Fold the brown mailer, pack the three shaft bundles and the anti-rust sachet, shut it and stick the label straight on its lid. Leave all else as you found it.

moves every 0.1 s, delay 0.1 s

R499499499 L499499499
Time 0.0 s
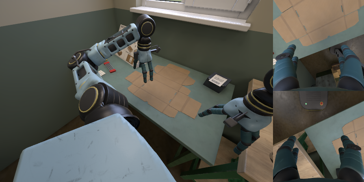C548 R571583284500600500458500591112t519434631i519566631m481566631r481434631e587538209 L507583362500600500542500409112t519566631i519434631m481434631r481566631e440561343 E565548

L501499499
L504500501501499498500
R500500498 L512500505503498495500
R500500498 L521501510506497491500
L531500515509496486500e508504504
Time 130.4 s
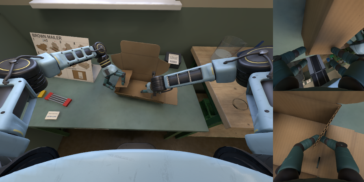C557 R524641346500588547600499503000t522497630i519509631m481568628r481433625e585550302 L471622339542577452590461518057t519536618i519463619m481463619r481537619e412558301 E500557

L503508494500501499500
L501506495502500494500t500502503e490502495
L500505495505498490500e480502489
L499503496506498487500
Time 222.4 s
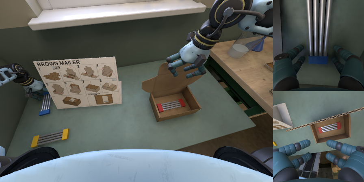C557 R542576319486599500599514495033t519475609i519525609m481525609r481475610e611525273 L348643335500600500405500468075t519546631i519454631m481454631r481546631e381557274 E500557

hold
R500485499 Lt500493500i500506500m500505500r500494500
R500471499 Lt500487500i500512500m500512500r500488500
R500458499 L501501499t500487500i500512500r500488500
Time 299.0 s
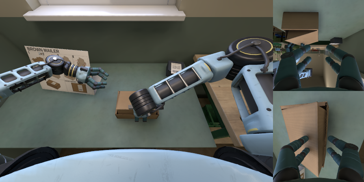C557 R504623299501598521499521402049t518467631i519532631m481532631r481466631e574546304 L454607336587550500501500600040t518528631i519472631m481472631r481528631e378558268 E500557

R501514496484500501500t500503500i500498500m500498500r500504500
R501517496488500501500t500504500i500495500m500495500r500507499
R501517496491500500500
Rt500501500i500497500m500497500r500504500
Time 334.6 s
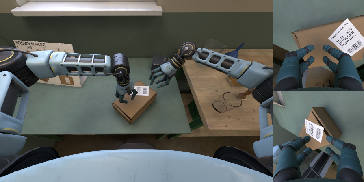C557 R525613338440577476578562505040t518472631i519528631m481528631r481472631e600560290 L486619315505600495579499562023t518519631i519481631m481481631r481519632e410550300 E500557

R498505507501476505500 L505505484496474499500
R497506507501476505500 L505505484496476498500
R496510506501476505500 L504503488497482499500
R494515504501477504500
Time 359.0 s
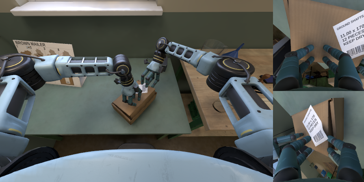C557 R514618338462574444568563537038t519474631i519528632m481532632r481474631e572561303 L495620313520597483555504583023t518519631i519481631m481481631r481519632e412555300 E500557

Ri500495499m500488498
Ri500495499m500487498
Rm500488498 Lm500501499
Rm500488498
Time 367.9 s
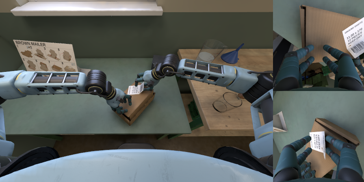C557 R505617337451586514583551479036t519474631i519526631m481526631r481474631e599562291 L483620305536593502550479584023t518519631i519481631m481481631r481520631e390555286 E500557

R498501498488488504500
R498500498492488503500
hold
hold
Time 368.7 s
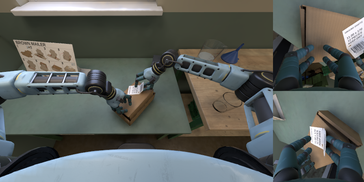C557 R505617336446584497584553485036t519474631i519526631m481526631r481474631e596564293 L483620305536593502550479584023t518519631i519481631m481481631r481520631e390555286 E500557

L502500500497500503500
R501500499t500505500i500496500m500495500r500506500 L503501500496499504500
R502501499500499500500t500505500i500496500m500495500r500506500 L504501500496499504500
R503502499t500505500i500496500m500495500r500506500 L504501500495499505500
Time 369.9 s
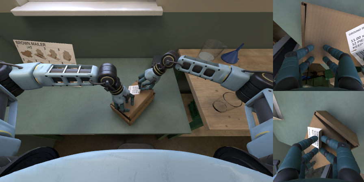C557 R506619336447585497584552485004t519493631i519513631m481509631r481494631e597565292 L486621305524596488550498586022t518519631i519481631m481481631r481520631e400555294 E500557

R503502499i500496500m500495500r500499500
Rt499500500i500496501m500499500
R502502499i500496500 Li500501500
Rt500501499i500499500m500498499r500502499
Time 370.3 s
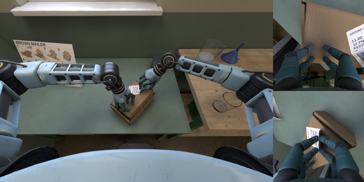C557 R507619336448585496585551486000t518494631i519509631m481508632r481492631e597565292 L486621306522597487550501586022t518519631i519481631m481481631r481520631e401555295 E500557

Rt501507497i500494497m500491496r500509496
Rt501511495i500487494m500485493r500516493
Rt500514493i500482490m500480489r500519490
hold
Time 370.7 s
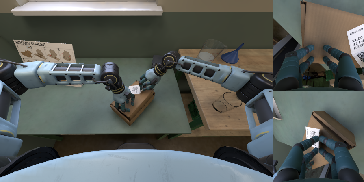C557 R508620336448585496585551486000t519496630i519507631m481506631r481495630e597565292 L486621306522597487550500586022t518519631i519481631m481481631r481520631e401555295 E500557

Rt500512494
Rm500481490
Rr500517491
hold
Li500500501
R501501499501500501500 L500502498501500501500
R502503498502501503500e505499496 L501506498503501503500
R503504497504501504500 L502508497504501504500i500499500
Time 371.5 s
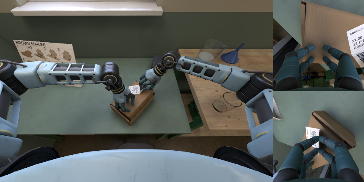C557 R508620336448585497585552486000t519496630i519507630m481506631r481495630e598565291 L486622306521597487550500586022t518519631i519482631m481481631r481520631e402555295 E500557

R503503497504501505500 L503509497504501505500
R503501497504501505500 L502508497504500505500
R502500498504501505500 L502507498504500505500
R501500498505500504500 L501506498504500504500
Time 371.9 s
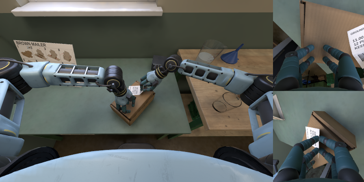C557 R508621335443582501582556487000t519496630i519507630m481506631r481495630e601566289 L487625305516598491551499586022t518519631i519481631m481481631r481520631e405555297 E500557

R501500498505500504500 L502507498505500504500
R501501498504500504500 L501507497504500504500
R501500498504500505500 L502507498504500505500
R501500498504500505500 L501507498504500505500
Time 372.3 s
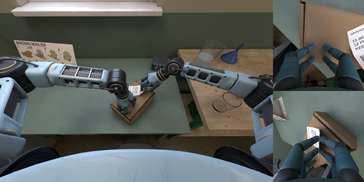C557 R509621335439579505579561491000t519496630i519507630m481506631r481495630e603567286 L487627305511599496551498586022t518519631i519481631m481481631r481520631e408555299 E500557

R501501498504500505500 L501507498504500505500
R501501498504500504500 L501507498505499504500
R500501498504500504500 L501507499505499504500
R500500499504500504500 L501506499504500503500i500498501
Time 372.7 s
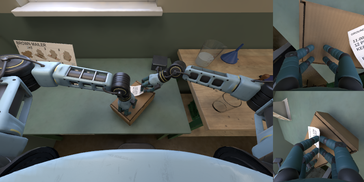C557 R509622334435576509576565493000t519496630i519507630m481506631r481495630e605568284 L488629305505600501551497586022t518519631i519482631m481481631r481520631e411555301 E500557

L500505499502500502500
R500500500
hold
Li500497501
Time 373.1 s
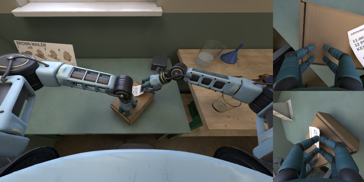C557 R509622335433573511573568495000t519496630i519508630m481506631r481495630e605568283 L488630305502600503551496586021t518519631i519482630m481481631r481520631e413555302 E500557

hold
hold
Li500497502
hold
R498500500
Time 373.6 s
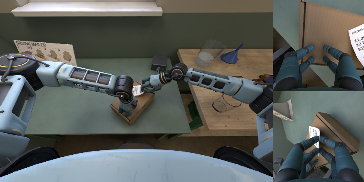C557 R509622334433573511573568495000t519496630i519508630m481506631r481495630e606568283 L488630304502600503551496586022t518519631i519482630m481481631r481520631e413555302 E500557

Ri500482490
hold
Li500496503
hold
hold
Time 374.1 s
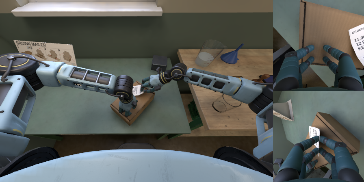C557 R508622335433573511573568495000t519496630i519508630m481506631r481495630e605568283 L488629304502600503551496586021t518519631i519482631m481481631r481520631e413555302 E500557

R498495499
R497490499
R495486499 Li500495502
R493484499
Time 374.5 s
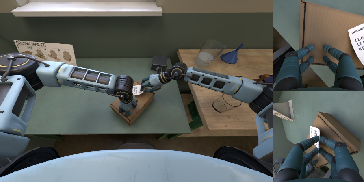C557 R508620334433573511573568495000t519496630i519508630m481506631r481495630e605567284 L488629304502600503551496586021t518519631i519482631m481481631r481520631e413555302 E500557

R492484499
R491484499
R491485499
R491486500 Li500495502
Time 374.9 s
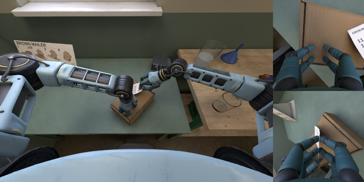C557 R505615334433573511573568495000t519496630i519508630m481506631r481495630e605566285 L488629305502600503551496586022t518519631i519482631m481481631r481520631e413555302 E500557

R490488500
R490488500
R492486500 Li500494502
R495483499r500516492
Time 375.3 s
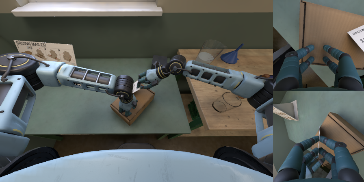C557 R503611334433574511574568495000t519496630i519508630m481506631r481495630e603565287 L488629304502600503551496586022t518519631i519481631m481481631r481520631e413555302 E500557

R497480499
R499479499
R499484499
hold
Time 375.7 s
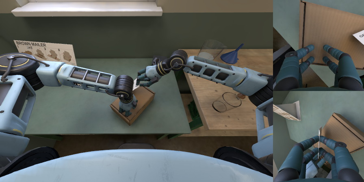C557 R502604334433573511573568495000t519496630i519508630m481506631r481495631e603563287 L488629305502600503551496586022t518519631i519481631m481481631r481520631e413555302 E500557

R499496499
hold
Li500494502
hold
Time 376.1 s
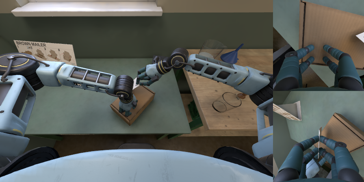C557 R502603334433573511573568495000t519496630i519508630m481506631r481495631e603562287 L488629304502600503551496586022t518519631i519481631m481481631r481520631e413555302 E500557

R498499501500504500500 L498498501
R496498503500511501500t500511494i500481489 L497487502501502499500
R493497504500518502500 L493479506502506499500i500494502
R491496504501522503500 L488476511505512498500i500499500
R491495504501523504500 L484479517507517498500i500504499
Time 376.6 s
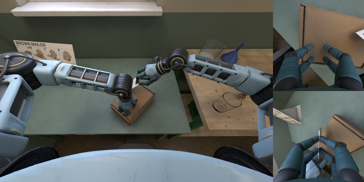C557 R501603335434573519572568486000t519496630i519507630m481506631r481495631e604562286 L487625305503600504554495584027t518519631i519476633m481481631r481520631e410552300 E500557

R491495505501523504500 L481483521508520497500i500504498
R491495505501523504500e493500506 L480486523509522497500i500504499
R491496506501523504500 L479488523509522497500i500502499
R491495506501523504500 L479488523509522498500
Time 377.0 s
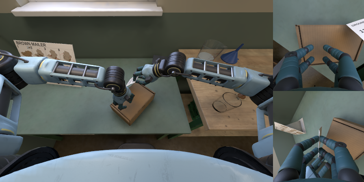C557 R498601338438570536563571469000t519496630i519507630m481506631r481495631e602562288 L481620313508599512571486569023t518519631i519480631m481481631r481520631e402549295 E500557

R491495505501523504500 L479488523509522498500
R492496504501520503500 L480488523509522498500e478493482
R495497503 L480488523509522498500e478495481
L483490519507518498500e483495484
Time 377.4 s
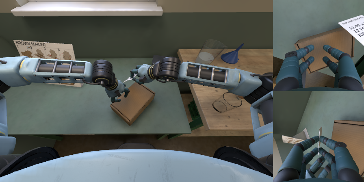C557 R496600340446567551551574456000t519496630i519507630m481506631r481495631e599564291 L475616320514597518585478548022t518519631i519481631m481481631r481520631e394547289 E500557

L489493512505511499500
hold
hold
hold
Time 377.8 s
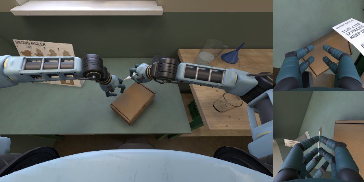C557 R496599341448567552550574455000t519496630i519507630m481506631r481495631e598564291 L471613325518596521590475536022t518519631i519481631m481481631r481520631e391545287 E500557

hold
L500500499
hold
R501500498
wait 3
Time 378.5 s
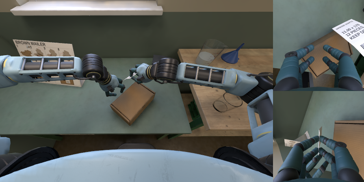C557 R496599340448567552550574455000t519496630i519507630m481506631r481495631e598564291 L471613325518596522590475536022t518519631i519481631m481481631r481520631e391545287 E500557

B499500500
B490500500
B476500500
B465500500
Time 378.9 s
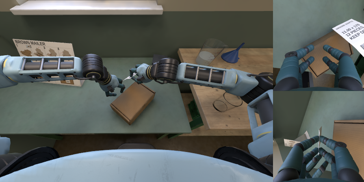C558 R496600339448567552550574454000t519496630i519507630m481506631r481495631e599564288 L471614324518596521590475536022t518519631i519481631m481481631r481520631e391545284 E500557

B464500500
B473500500
hold
hold
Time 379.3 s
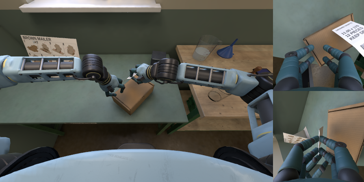C557 R496598342448567553550575456000t519496630i519507630m481506631r481495631e598565294 L471613326518596522590475536022t518519631i519481631m481481631r481520631e391546290 E500557

hold
hold
hold
Rt500510495
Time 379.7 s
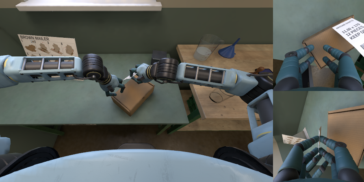C558 R496599340448567552550574455000t519496630i519507630m481506631r481495631e599564290 L471613324518596521590475536022t518519631i519481631m481481631r481520631e391545286 E500557

hold
hold
hold
hold
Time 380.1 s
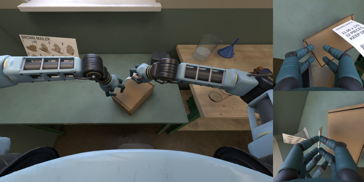C557 R496599340448567552550574455000t519496630i519507630m481506631r481495631e598564291 L471613325518596521590475536022t518519631i519481631m481481631r481520631e391545287 E500557

hold
R502506497500499498500
R504514496500497496500
R506520496500496495500
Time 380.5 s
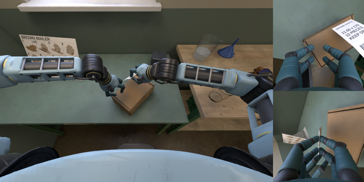C557 R496601340448568552551573455000t519496630i519507630m481506631r481495631e599565291 L471613325518596522590475536022t518519631i519481631m481481631r481520631e391545287 E500557

R507520496500496495500
R505514497
R503508497
hold
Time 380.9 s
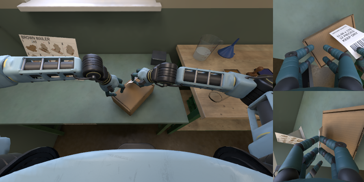C557 R498606339449570550556571457000t519496630i519507630m481506631r481495631e599566290 L471613325518596521590475536022t518519631i519481631m481481631r481520631e391545287 E500557

R500501499501500499500
R500500499
hold
hold
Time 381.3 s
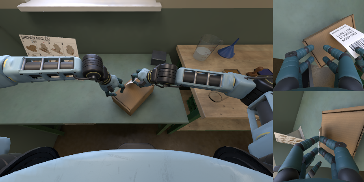C557 R498607339450570551557571458000t519496630i519507630m481506631r481495631e599566290 L471613325518596521590475536022t518519631i519481631m481481631r481520631e391545287 E500557

R500504499
R501509498
R503513496
R506513494
R509513492
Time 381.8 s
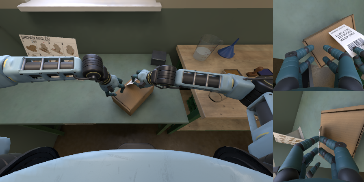C557 R499610338450570550557571458000t519496630i519507630m481506631r481495631e600568289 L471613325518596521590475536022t518519631i519481631m481481631r481520631e391545287 E500557

R510514491 L502500501
R510516491 L511503512497500503500
R509517492i500480488 L521507526493500506500
R508519493 L529510536490500508500
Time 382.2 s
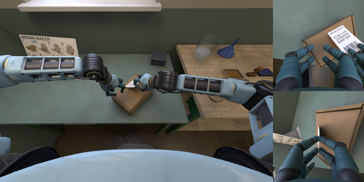C557 R502614336450570551557571458000t519496630i519507630m481506631r481495631e603570286 L473614327517597520590477536022t518519631i519481631m481481631r481520631e396545291 E500557

R507519494 L533511540489500509500
R506519494 L534512536490500509500
R505516495e502503496 L532514530491500508500
R503513495 L529516524493499507500
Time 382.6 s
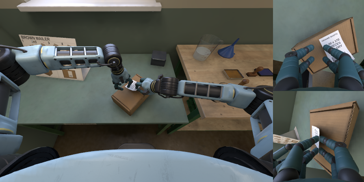C557 R504621334450570551557571458000t519496630i519507630m481506631r481495631e603572283 L482618339507600507592491538022t518519631i519481631m481481631r481520631e414547301 E500557

R502510497 L525517519494499506500
L517513513496500504500
R500503498
L503502502
